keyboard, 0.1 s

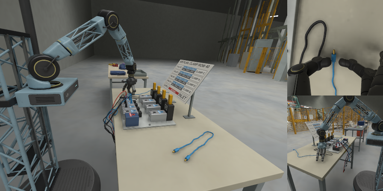R -107 431 1289, 2 100 -3, -53 4 85, 19, tips 0 -22 158, 30 124 157, 0 20 160, -30 125 157. Base. Camera 1309, 2 32 95, 100 -5 0

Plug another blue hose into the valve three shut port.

> f2
